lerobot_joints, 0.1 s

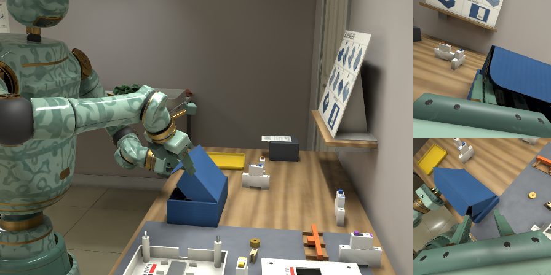R joints 96 51 -88 106 112 -63 14, 542 -139 176, 24 53 -81, 83 -55 -12, 50. L joints 36 24 -67 113 -17 -93 110, 535 94 94, 98 8 -17, 9 -99 7, 2. Torso joints 272. Base. Camera 782 -1204 533, -16 95 -25, 99 17 1
{"right_j1.pos": 95.7, "right_j2.pos": 51.3, "right_j3.pos": -88.4, "right_j4.pos": 105.7, "right_j5.pos": 112.1, "right_j6.pos": -63.4, "right_j7.pos": 14.4, "right_grip.pos": 45, "left_j1.pos": 35.8, "left_j2.pos": 24.2, "left_j3.pos": -67.1, "left_j4.pos": 112.7, "left_j5.pos": -17.0, "left_j6.pos": -92.5, "left_j7.pos": 110.1, "left_grip.pos": 2, "t1.pos": 271.7, "forward.pos": 0.0, "left.pos": 0.0, "turn_left.pos": 0.0}

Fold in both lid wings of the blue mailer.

{"right_j1.pos": 98.0, "right_j2.pos": 46.1, "right_j3.pos": -88.1, "right_j4.pos": 98.1, "right_j5.pos": 123.5, "right_j6.pos": -73.2, "right_j7.pos": 7.5, "right_grip.pos": 50, "left_j1.pos": 35.8, "left_j2.pos": 24.3, "left_j3.pos": -67.0, "left_j4.pos": 112.7, "left_j5.pos": -16.8, "left_j6.pos": -92.4, "left_j7.pos": 110.2, "left_grip.pos": 0, "t1.pos": 271.6, "forward.pos": 0.0, "left.pos": 0.1, "turn_left.pos": 0.0}
